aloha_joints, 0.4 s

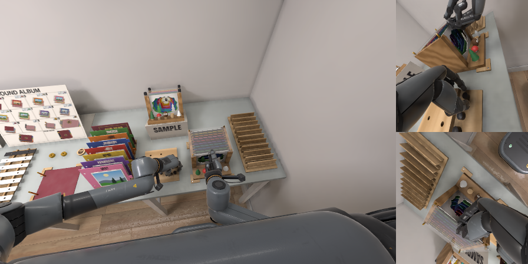R joints -10 33 -59 109 -47 -60 -99, 430 -118 150, 100 -1 0, 0 -8 -100, 0, tips 17 40 123, 24 55 125, 6 53 123, -14 42 56. L joints 27 48 -80 99 19 -24 29, 425 66 24, 0 -1 -100, -57 82 -1, 11, tips 16 -27 123, 25 -65 125, 6 -43 75, -13 -40 67. Torso joints 832. Base. Head -8 55. Camera 122 -10 776, 57 -8 -82, -14 -99 0
[0.465, 0.840, -1.400, 1.734, 0.326, -0.418, 0.515, 0.11, 0.016, -0.027, 0.123, 0.025, -0.065, 0.125, 0.006, -0.043, 0.075, -0.013, -0.040, 0.067, -0.169, 0.579, -1.034, 1.897, -0.825, -1.049, -1.732, 0.00, 0.017, 0.040, 0.123, 0.024, 0.055, 0.125, 0.006, 0.053, 0.123, -0.014, 0.042, 0.056, 0.832, 0.000, 0.000, 0.000, -0.138, 0.960]

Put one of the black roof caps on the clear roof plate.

[0.464, 0.840, -1.399, 1.733, 0.325, -0.417, 0.514, 0.04, 0.016, -0.032, 0.123, 0.024, -0.060, 0.125, 0.006, -0.043, 0.075, -0.013, -0.040, 0.067, -0.170, 0.580, -1.035, 1.897, -0.829, -1.049, -1.730, 0.00, 0.017, 0.044, 0.121, 0.024, 0.052, 0.123, 0.006, 0.052, 0.122, -0.013, 0.043, 0.056, 0.832, 0.000, 0.000, 0.000, -0.138, 0.959]
